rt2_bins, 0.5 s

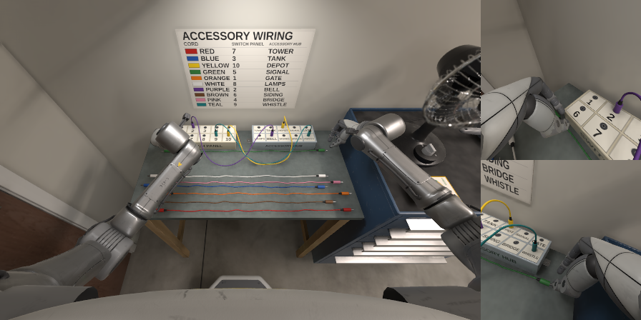R 676 -373 62, 2 26 -97, 100 -5 1, 5, tips 16 35 134, 17 66 136, 7 47 80, -11 43 72. L 670 270 65, 39 -14 -91, -34 -94 0, 4, tips 16 -36 134, 17 -65 136, 7 -47 81, -11 -44 71. Base. Head 0 54. Camera 129 -2 704, 58 0 -81, 0 -100 0

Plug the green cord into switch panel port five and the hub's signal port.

0 128 128 125 126 129 135 242 128 128 128 128 128 128 128 128 128 128 128 128 128 128 123 129 130 132 245 128 128 128 128 128 128 128 128 128 128 128 128 128 128 128 128 128
